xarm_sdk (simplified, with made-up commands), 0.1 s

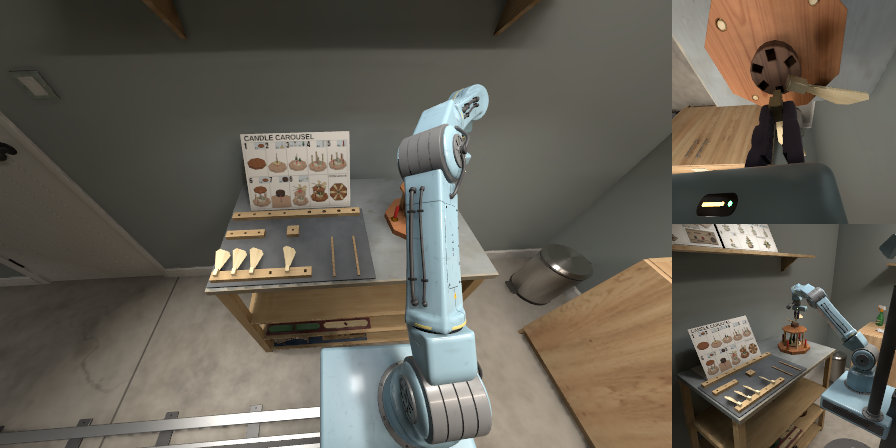R 643 -194 244, 0 2 -100, 99 16 0, 11. Base. Camera 19 181 660, 68 -3 -73, -5 -100 0
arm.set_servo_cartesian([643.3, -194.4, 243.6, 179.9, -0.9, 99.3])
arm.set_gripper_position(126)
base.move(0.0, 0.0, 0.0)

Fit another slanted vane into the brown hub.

arm.set_servo_cartesian([644.4, -196.9, 241.0, 179.5, -1.0, 98.6])
arm.set_gripper_position(0)
base.move(0.0, 0.1, 0.0)
